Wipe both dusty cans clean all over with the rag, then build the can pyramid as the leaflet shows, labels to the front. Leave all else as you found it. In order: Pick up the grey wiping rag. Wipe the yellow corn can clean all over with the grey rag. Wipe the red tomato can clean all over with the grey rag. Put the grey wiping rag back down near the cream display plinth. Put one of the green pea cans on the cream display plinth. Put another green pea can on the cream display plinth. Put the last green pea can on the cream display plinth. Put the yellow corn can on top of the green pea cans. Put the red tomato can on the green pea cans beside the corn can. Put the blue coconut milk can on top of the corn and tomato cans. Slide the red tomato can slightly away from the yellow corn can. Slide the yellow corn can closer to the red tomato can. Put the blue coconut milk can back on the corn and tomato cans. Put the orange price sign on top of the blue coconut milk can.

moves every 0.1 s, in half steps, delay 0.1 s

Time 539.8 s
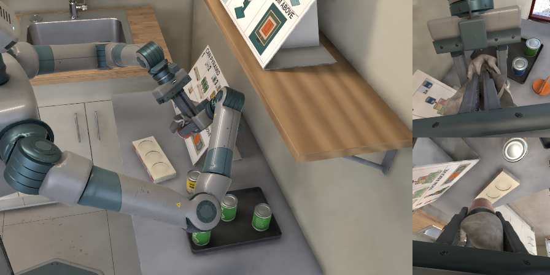C541 R499756551456577545440512421057e508743448 L508745544560574470442514420009e418732622

R494492500501498496500 L452462527
L473480515
R501496498501498498500 L505506498
R501498496503496499500 L536534479
L547542473
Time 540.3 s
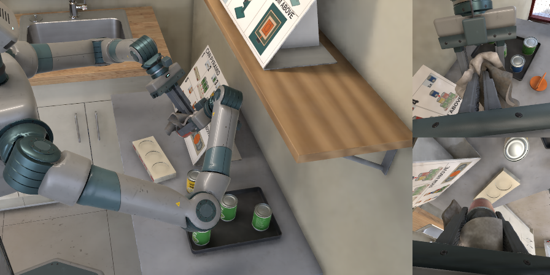C541 R499755551457578545441513420057e508743448 L505743546560574470442514420009e416732624

R499496497503496499500 L522520487
L488490504e491492512
R491490501503496497500 L460468521
L452460527
L474480514
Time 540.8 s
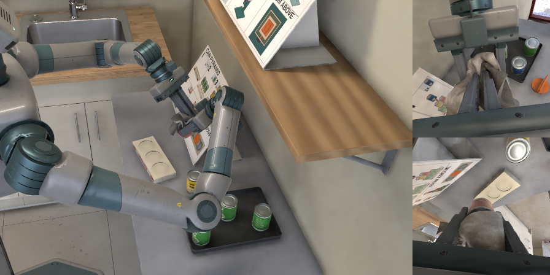C541 R499755551456578545443515419057e508743448 L505743546560574470442514420009e416730625

R499496497503498499500 L507508494
R501498498503496499500 L536534477
L547542473
R499494497503496499500 L520520486
L487488506
